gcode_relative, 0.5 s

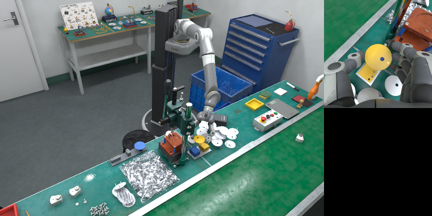R 552 -652 867, 10 -74 -67, -99 -15 1, 68, tips 0 -46 176, 30 41 178, 0 46 178, -30 41 178. Base. Camera 874 -1707 1937, -39 68 -62, 86 52 3

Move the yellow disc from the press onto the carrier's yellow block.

G91 G1 X31.1 Y37.6 Z-26.6 A0.4 B0.6 C-0.5 S53.5
